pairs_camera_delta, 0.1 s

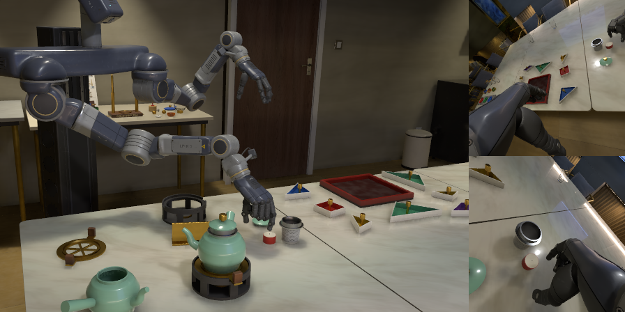R 67 189 1336, -3 96 27, 81 19 -56, 42, tips 15 8 124, 15 86 125, 6 43 75, -10 40 66, -22 39 59. L 66 -217 1767, -4 96 27, -83 -18 53, 96, tips 15 12 123, 21 -106 124, 4 -106 125, -13 -107 122, -28 -104 102. Base. Camera 606, 3 -96 -27

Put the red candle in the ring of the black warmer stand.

R: position x=+28 y=+0 z=+4 rotation rx=-0.2 ry=+4.8 rz=+1.5 grip=-1 thumb thumb_x=+0 thumb_y=+0 thumb_z=+0 index index_x=+0 index_y=+0 index_z=+0 middle middle_x=+0 middle_y=+0 middle_z=+0 ring ring_x=+0 ring_y=+0 ring_z=+0 little little_x=+0 little_y=+0 little_z=+0 | L: position x=+0 y=+0 z=+0 rotation rx=+0.0 ry=+0.0 rz=-0.1 | base forward=+0 left=+0 turn_left=+0.0
